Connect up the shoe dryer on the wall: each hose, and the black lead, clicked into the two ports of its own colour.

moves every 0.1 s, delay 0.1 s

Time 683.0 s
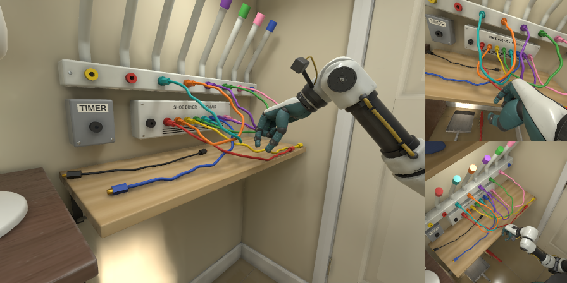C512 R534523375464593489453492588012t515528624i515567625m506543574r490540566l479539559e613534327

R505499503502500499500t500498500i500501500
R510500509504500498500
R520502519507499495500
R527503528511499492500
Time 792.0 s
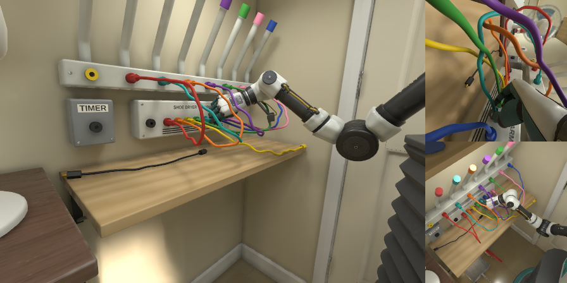C512 R502515437442558557430500428000t515536625i516557626m507543574r490540566l479539559e603519387

Rt500506500i501494500
Rt500507499i501494499
Rt500510497i501492497
Rt501523492i503479492m500500498r500500498l500501498
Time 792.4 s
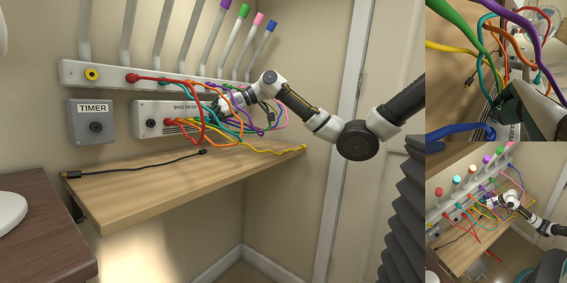C512 R502515437442558557430500428000t515536626i516556627m507543574r490540566l479539559e603520387

Rt503533486i506468485m500500497r500500497l501500497
Rt503536483i505465482m500500497l501501497
Rm500500497r500500497l501501497
Ri506466482m500500497r500500497
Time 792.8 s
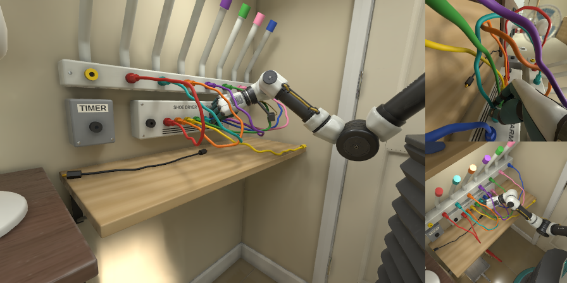C512 R502515437442558557430500429000t515537626i517554626m507543571r490540563l479540556e603520387

Rm500500497l500500498
Rm500500497r500500497l500500498
Rm500500497l500500498
Rm500500497r500501497l500501498
R499497499m500500497l500501498
R498496499
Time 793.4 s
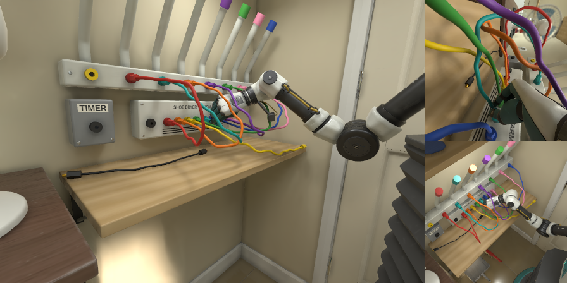C512 R502516437442558557430500429000t515537626i516554626m507543565r490541557l479541552e603520387

R498495500m500501498r499501499l500501499
R498494500
R497494501m500501499r499501499
R495494503r500501499
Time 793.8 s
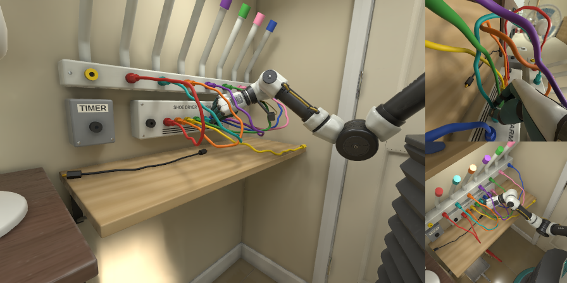C512 R502515437442558557430501429000t515537626i516554626m507544563r490542556l478542551e602519387

R493495505
R492495507r500501499
R492496508
hold
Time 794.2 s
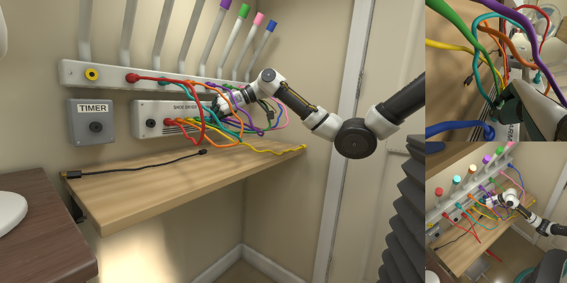C512 R501514438442559557430500428000t516537626i517554626m507545563r490543556l478542551e601518388

Rt503535484i506467483
Rt503530487i505472487
Rt502524491i504478491m500500501r500500501
Rt501521492i503481492m500500502l501499501
R494498504t501515495i502487495m500499504r500499502l501498502
R496498502t500503497i500500498m500499507r500498506l501499503
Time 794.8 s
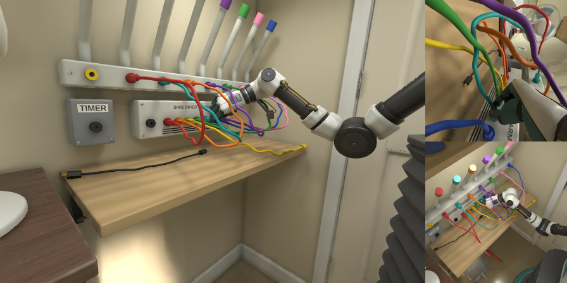C512 R501514438442559557430500428000t515537625i516554626m507544565r490542557l479541552e601518388

R497499501t500494499i499508499m500499509r500497506l500499505
R498499500t500493499i499510499r500499507l500499504
R499498499t500493500i499510500m500500502
Rt500497500i500504500m500500501r500500502l500500502
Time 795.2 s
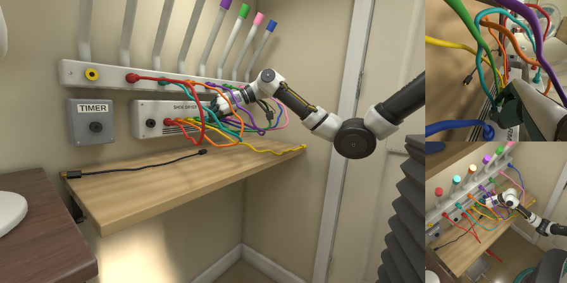C512 R500515439442558557430500428008t515530624i515563625m507543574r490540565l478539557e601518387

Rr500500501
Rr500500501l500500502
R503497497
R506496496
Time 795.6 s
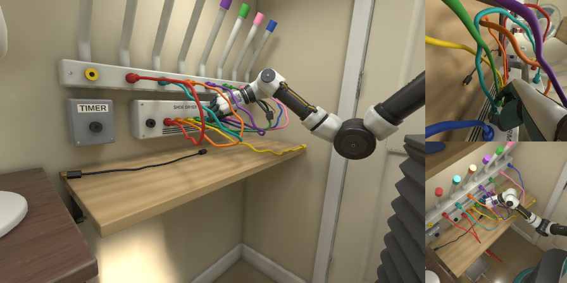C512 R501514438442558557430500428009t515529624i516564625m507543574r490540566l478539559e602519387

R511492497
R516488501
R523487506
R531488509
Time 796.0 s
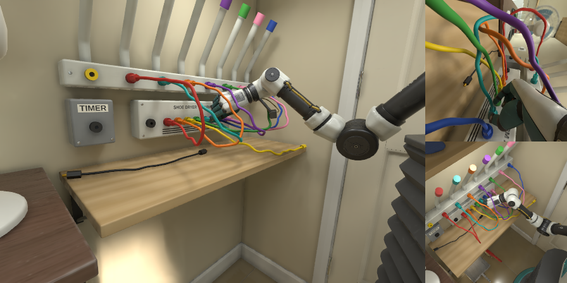C512 R505512438442558557430500428009t515529624i516564625m507543574r490540566l478539559e607519390

R536484510502503501500
R535476508503507502500
R525474504504506501500
R515475501
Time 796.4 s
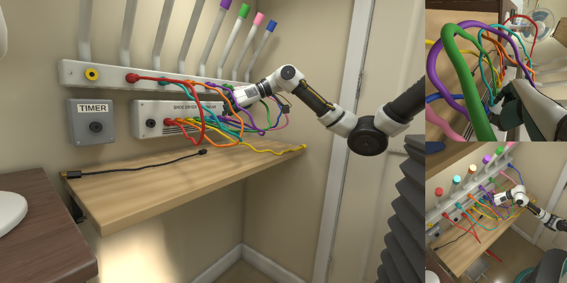C512 R519504442444555562426501433009t515529624i516564625m507543574r490540566l478539559e621517398

R511468500501502499500
R512458500498504500500
R514453500494508503500
R513457498489511506500
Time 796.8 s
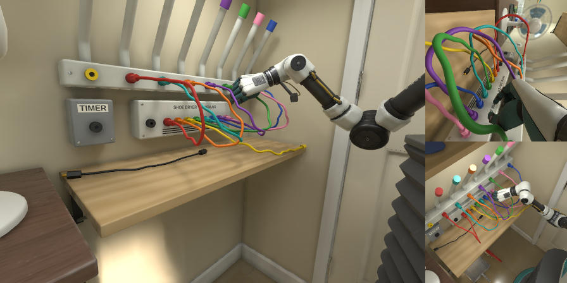C512 R523493442447556564424501435009t515529624i516564625m507543574r490540566l478539559e623511404

R512465497486513508500
R509472497485513508500
R508478497485514508500
R507480496486514509500
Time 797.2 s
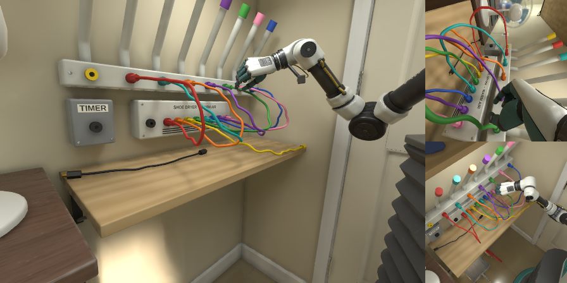C512 R527482442451562562415483450009t515529624i516564625m507543574r490540566l478539559e625507408

R508482496486514509500
R508484496486513509500
R508486497485513509500
R507487497485514509500
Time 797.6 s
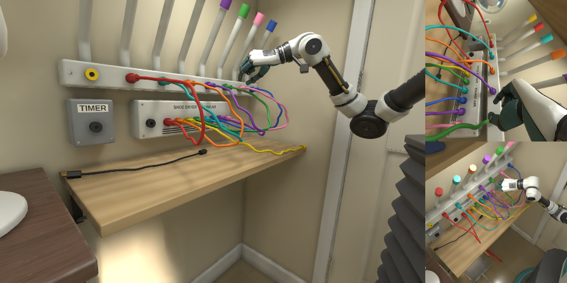C512 R530476441454567558411466470009t515529624i516564625m507543574r490540566l478539559e627506409

R507488497485514509500
R507488496486514509500
R508489497486513509500
R508490497486513509500
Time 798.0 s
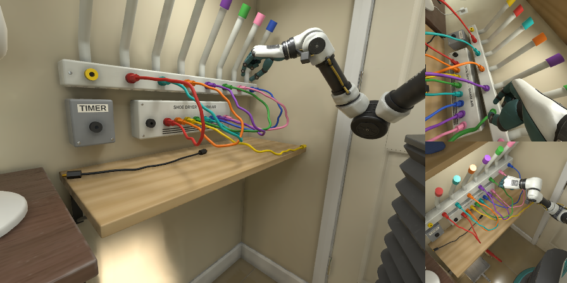C512 R533472440456572553413451494009t515529624i516564625m507543574r490540566l478539559e627507408

R508491497485513509500
R508492497485514508500
R508492498485514508500
R507492498486514509500
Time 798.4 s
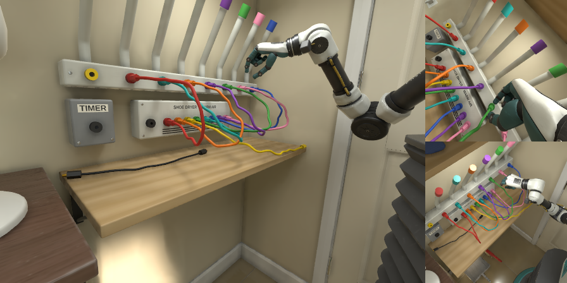C512 R536470439456577546420443518009t515529624i516564625m507543574r490540566l478539559e625508407

R508493498486514509500
R508493497486513509500
R508493497486513508500
R508494498486513508500
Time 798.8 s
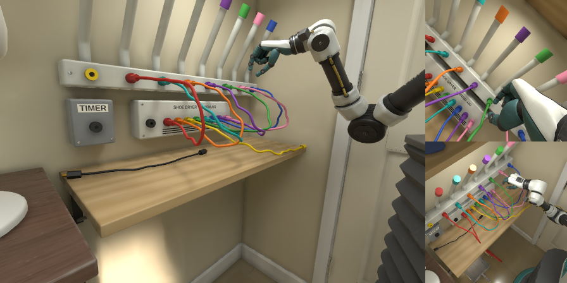C512 R538468438454579539432439542009t515529624i516564625m507543574r490540566l478539559e622510405

R507495498487513508500
R507496498488512507500
R506496498489510507500
R506496498489509506500
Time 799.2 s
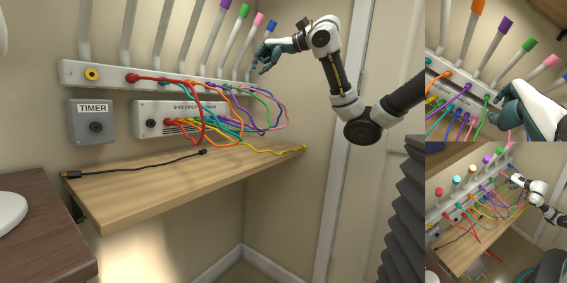C512 R541467438451581534447442562009t515529624i516564625m507543574r490540566l478539559e617512402

R506496498490509505500
R505496498492508505500
R503497498494506504500
R502498498496504503500
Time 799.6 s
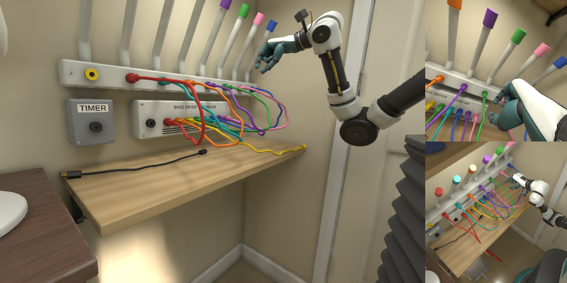C512 R543466438448580529459447574009t515529624i516564625m507543574r490540566l478539559e614512401

R502498498497503501500
hold
hold
hold
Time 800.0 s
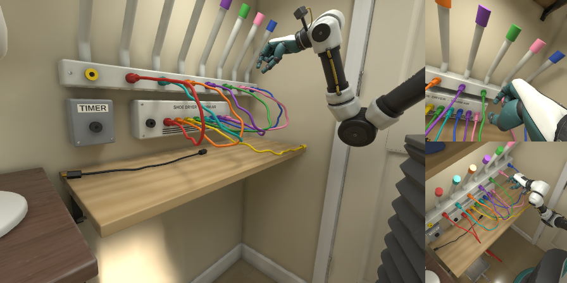C512 R543466438448581528462449577009t515529624i516564625m507543574r490540566l478539559e612512401

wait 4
B501503502
B504510508
B509521518
B515533528
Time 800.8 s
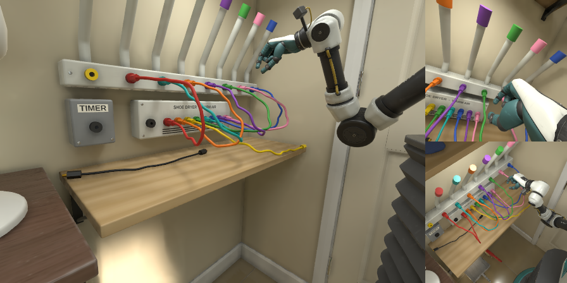C512 R540466435447581527461449577009t515529624i516564625m507543574r490540566l478539559e606512397

B519544536
B522552543
B524559548
B526563552
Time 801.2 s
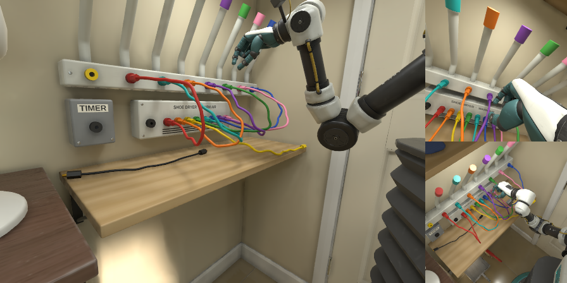C512 R506466408445581520452449571009t515529624i516564625m507543574r490540566l478539559e578512380

R500498498 B526564553
B526564554
B524560551
B522555546
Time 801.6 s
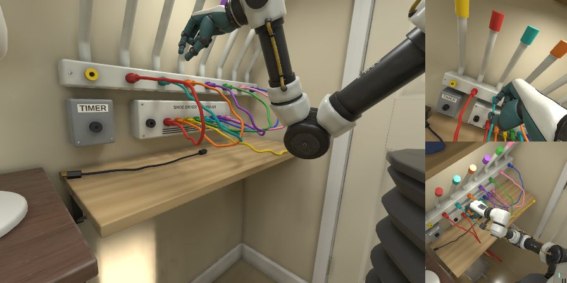C512 R470466370442581512441449563009t515529624i516564625m507543574r490540566l478539559e546512355

B520547539
B516538532
B512528524
B507517515
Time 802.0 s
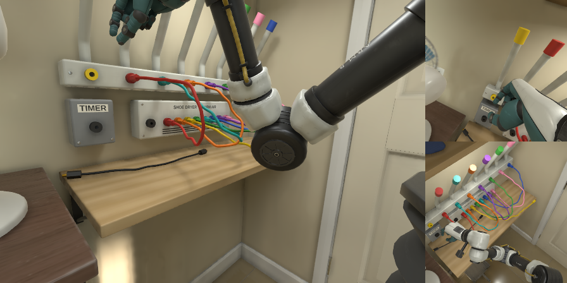C512 R450466344442581507436449557009t515529624i516564625m507543574r490540566l478539559e529512337

hold
hold
hold
hold
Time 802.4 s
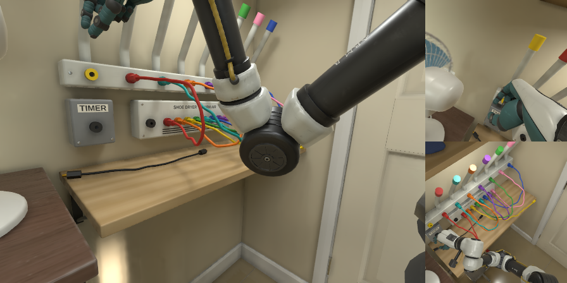C512 R449466342441581506435449556009t515529624i516564625m507543574r490540566l478539559e527512335

hold
hold
hold
hold
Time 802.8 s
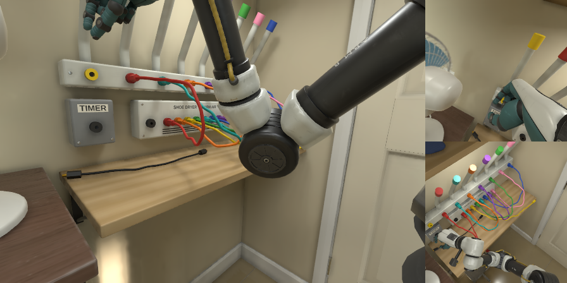C512 R449466341441581506435449556009t515529624i516564625m507543574r490540566l478539559e526512333

hold
hold
hold
R499504499499501500500t500498500i500501500
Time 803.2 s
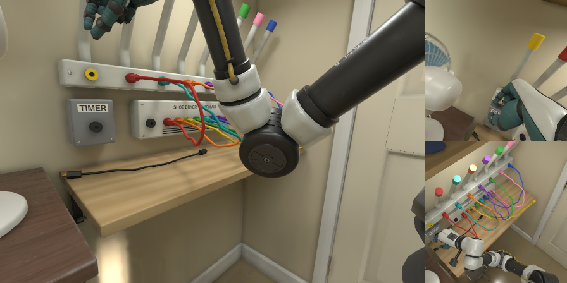C512 R449466341441581506435449556009t515529624i516564625m507543574r490540566l478539559e526512334

R498512502498502500500
R494527506494505501500
R491538509491508501500i499501500
R489548510487511501500
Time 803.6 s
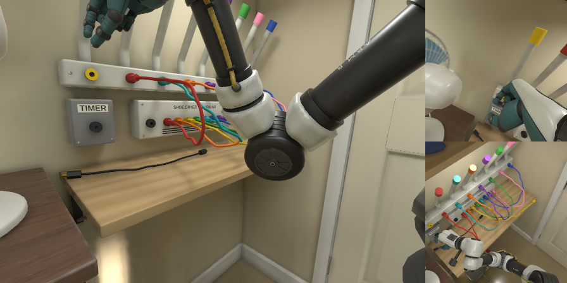C512 R447473343441581505438451561011t515528624i516565625m507543574r490540566l478539559e532516334

R488551510485513501500
R488550509484513501500
R487548508484514501500
R487546508484514501500
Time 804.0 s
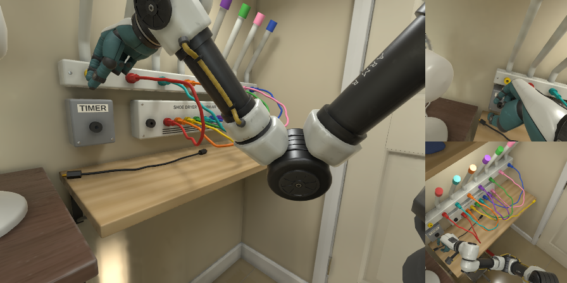C512 R443492347440580498449464578012t515528624i515566625m507543574r490540566l478539559e539523328

R486544509484514502500
R485543510484514502500
R482542512485515502500
R479542515485515502500
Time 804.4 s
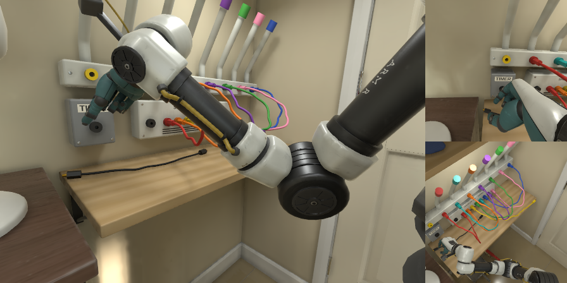C512 R436511351437577492468483593012t515528624i515566625m507543574r490540566l478539559e539526322

R477541519485514502500
R478540521486513502500
R479536520489511502500
R485527514493508501500
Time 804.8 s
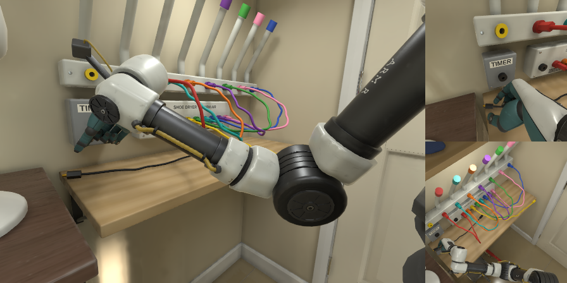C512 R427526359434574490485500599012t515528624i515566625m507543574r490540566l478539559e535525320

R490517509496504501500
R496507504498502501500
R499502501
hold
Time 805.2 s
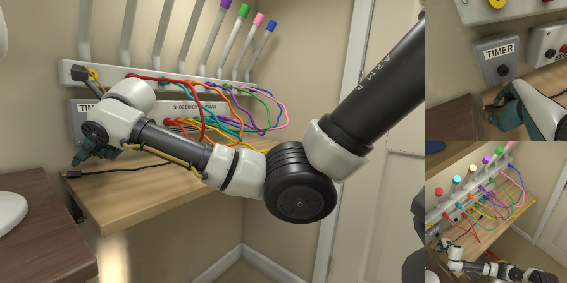C512 R425532362432573489489504599012t515528624i515566625m507543574r490540566l478539559e533524320

hold
R498501501500499499500
R495505503500498499500
R490510506500496500500
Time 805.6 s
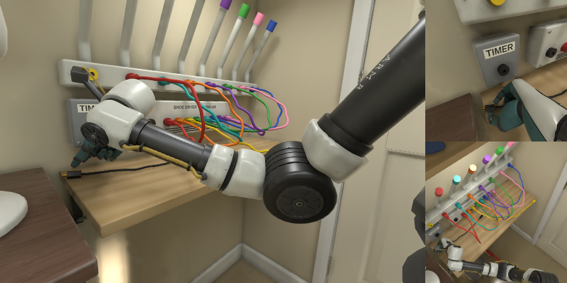C512 R424533362433573489488504599012t515528624i515566625m507543574r490540566l478539559e532523320

R488513508499495500500
R488515508499495500500
R491516506
R495514503
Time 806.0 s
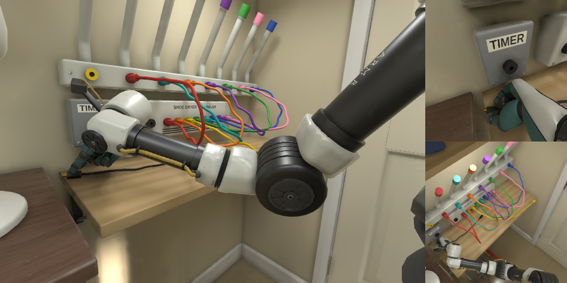C512 R419540365434573484482505598012t515528624i515566625m507543574r490540566l478539559e530522321

R499509500
R501504499
hold
R501502499500499500500
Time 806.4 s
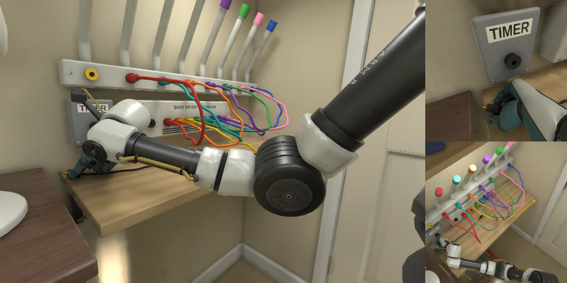C512 R419541366434573484482505598012t515528624i515565625m507543574r490540566l478539559e530522321

Rl501499501
Ri500501501
Ri500502501
hold
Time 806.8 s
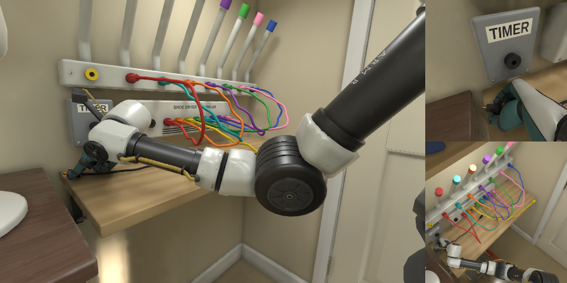C512 R419541366434573484481504598011t515528624i516565625m507543574r490540566l479539560e530522321

hold
R501501498t500504500i500496500
R501500498
Rt500504500i500495500
Rt500499500i500495500
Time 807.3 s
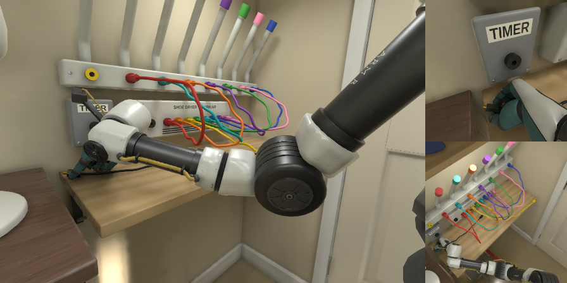C512 R419541366434573484481504598008t515530624i516563626m507543574r490540566l479539560e530522321

Rt500504499i500495499r500500499l500501499
Rt500510498i501489497m500500497r500500497l500500498
R501500497t501515496i502486495l500500497
R502500495m500500497r500500497l501500497
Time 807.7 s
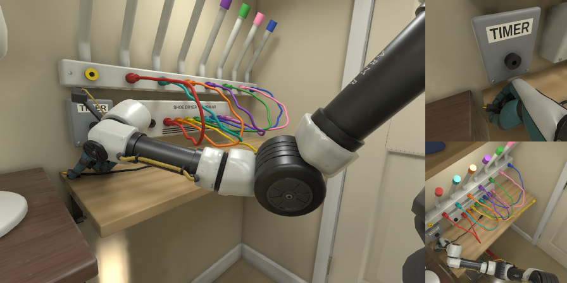C512 R419541365434573484481505598006t515531624i516560625m507543572r490540564l479539558e530522321

R502500494t501514496m500500497r500500497
R502500494m500500497r500500497l501501497
R502500494m500500497r500500497
R502500494
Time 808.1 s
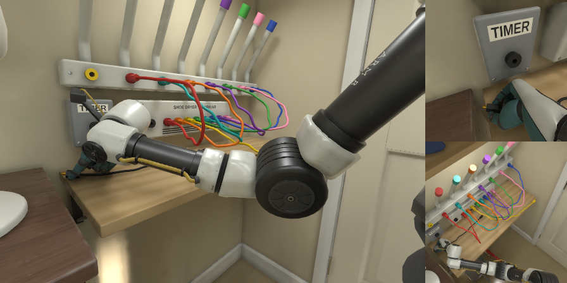C512 R419541364434573484481505598006t515531624i516560625m507543568r490540561l479540555e530522320

R502499495m500500497r500501497l500500498
hold
Rm500500497l500500498
hold
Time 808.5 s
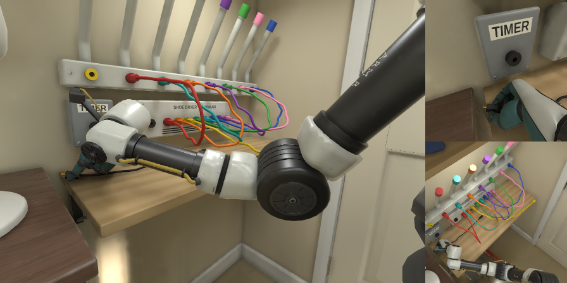C512 R419541363434573484481505598006t515531624i516560625m507544564r490541558l479540552e530523319

Rm500501498r499501498l500501499
Rt502522492i503480492r499501499
Rt504530487i505472486r499502499l500501500
Rt504531487i506471486l500501500
hold
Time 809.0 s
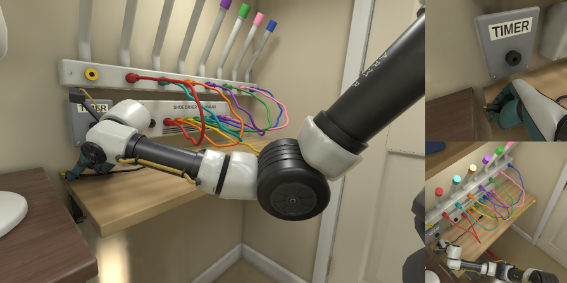C512 R419541363434573484481505598005t515532624i516559625m507545564r490543557l478541552e530523319

R502497498r500501499l500501499
R503493497m500501499
R505485495t503528489i505474489
R507475494t502520493i503482493
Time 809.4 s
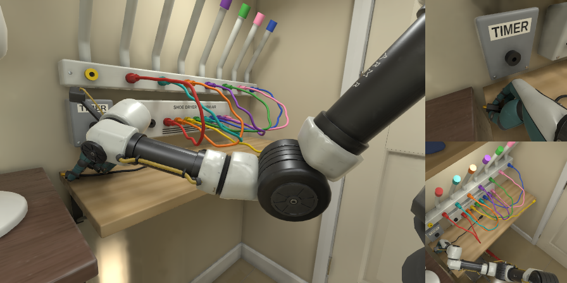C512 R420539362434573483481505598005t514532624i516559625m507545563r490543556l478542551e531523319

R508473494t502515496i502487496
R507478495
R505485496
Rt503516495
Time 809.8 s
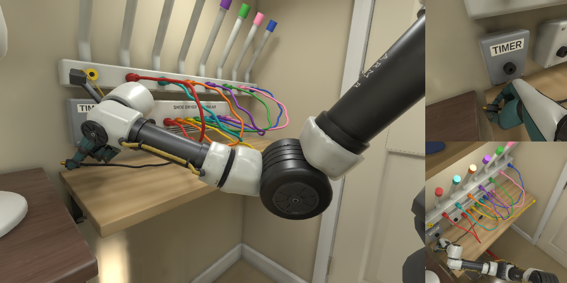C512 R422532360434573483481505598006t514531625i516559625m507545563r490543556l478542551e532523321

hold
hold
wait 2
R500497500
hold
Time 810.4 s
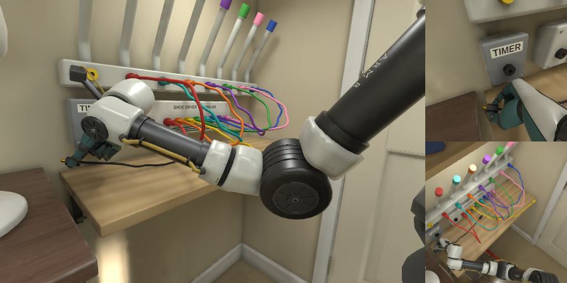C512 R422532360434573483481505598006t514531625i516559625m507545563r490543556l478542551e532523321

hold
hold
R504494496
R508488493
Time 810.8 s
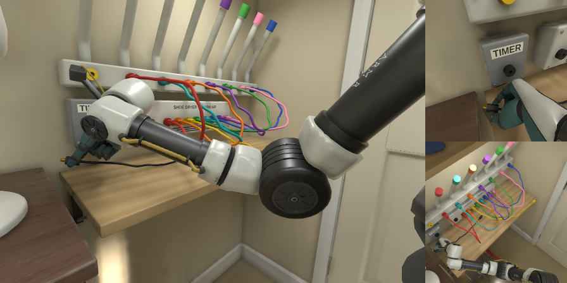C512 R422531361434573483481505598006t514531625i516559625m507545563r490543556l478542551e532523321

R514477487501499501500
R518467484502498502500
R518458482503497503500
R517454483504496504500t502517494i503485494
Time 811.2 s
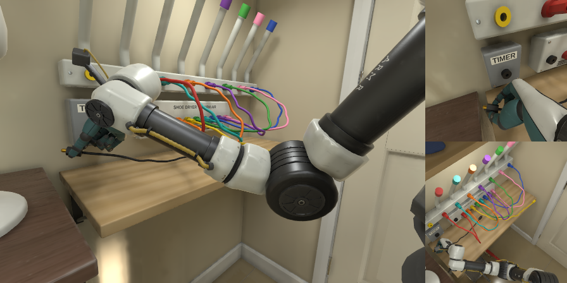C512 R428521356433572484479502598006t514531625i516559625m507545563r490543556l478542551e535524321

R514451485505494505500t502520493i503482493
R512450487505493506500t502519494i503484494
R509449489505493506500t502516495i502487495
R507448491506493507500t503516495
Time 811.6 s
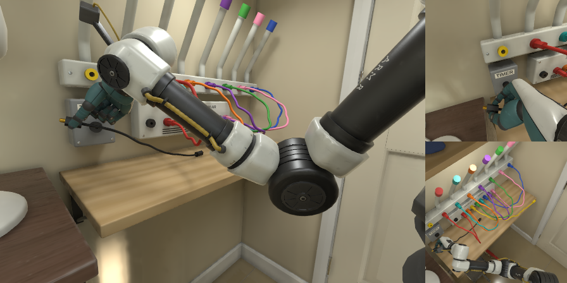C512 R432501350429568483471494595006t513531624i516559625m507545563r490543556l478542551e536523325

R504448493506492507500
R503447495507491508500
R501447496506491508500
R500448498506492508500
